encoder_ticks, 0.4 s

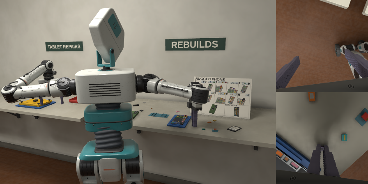R joints 98 130 -105 123 -99 86 75, 161 -544 16, 0 0 -100, -99 -14 0, 8. L joints 135 98 -107 130 103 -114 35, 269 410 179, 0 0 -100, 0 -100 0, 128. Torso joints 388. Base. Camera -1296 -157 616, 97 -2 -24, -2 -100 -4
3167,3532,854,3446,919,3023,2903,8,3581,3164,825,3522,3224,748,2450,128,388,0,0,2048

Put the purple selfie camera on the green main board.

3182,3536,861,3448,920,3043,2901,7,3579,3166,823,3524,3221,750,2449,128,389,0,0,2048
